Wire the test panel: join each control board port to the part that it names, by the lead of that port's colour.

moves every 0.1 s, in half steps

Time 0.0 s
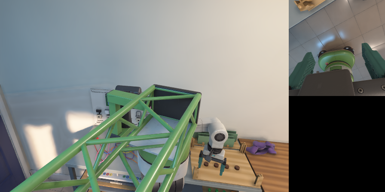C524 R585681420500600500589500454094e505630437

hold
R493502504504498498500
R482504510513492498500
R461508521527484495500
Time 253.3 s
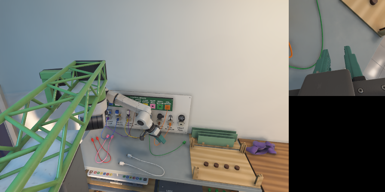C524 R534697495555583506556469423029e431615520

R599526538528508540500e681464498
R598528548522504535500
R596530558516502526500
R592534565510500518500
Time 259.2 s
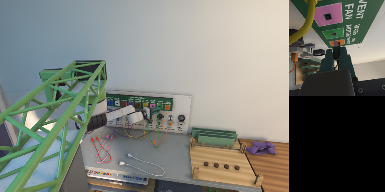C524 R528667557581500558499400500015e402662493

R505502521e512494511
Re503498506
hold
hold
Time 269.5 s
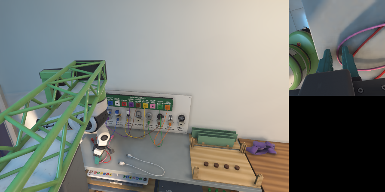C524 R419729481474597497520509598021e360642461

hold
hold
hold
hold
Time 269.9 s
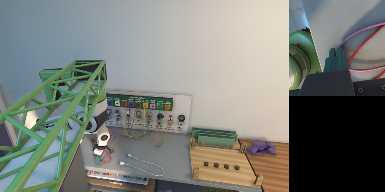C524 R419730481474597497520509598002e360642461

hold
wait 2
R500488500499500499500
R500474500496500499500
R500452503493500499500
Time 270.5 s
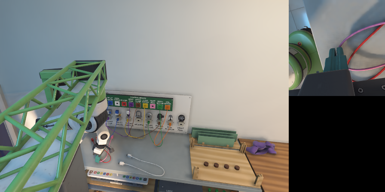C524 R419727481475597495520510597002e359641461

R500436506490500499500e489462514
R497424506489500497500e489454514
R497422506489502497500e489454512
R499420510487502496500e492456512
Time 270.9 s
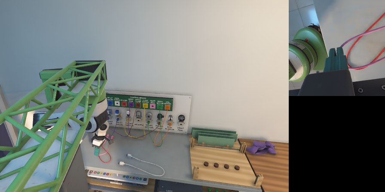C524 R419712483477597488521517596002e357632463

R500420514487502496500e495454514
R502422518491506495500e495454511
R503424523497512492500e496458504
R505424524498514490500e490470493
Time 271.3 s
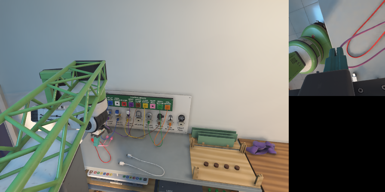C524 R419695486480597484526521594002e356622465

R505424524500516489500e491484486
R505426527500518489500e493496487
R504426531500518489500e497498494
R507430539500518486500e501502501
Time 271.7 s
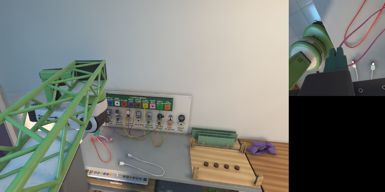C524 R420679492486598485539519590002e355620463

R508436546501516484500e502496507
R507440551504512482500e500502503
R509440552506508479500e499504499
R508438549506506476500
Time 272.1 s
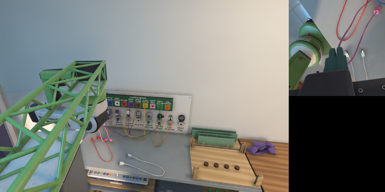C524 R422666502499599488550511586002e355620464

R510434545508506474500
R508430535508506474500
R508426524506506476500
R509428517505508477500
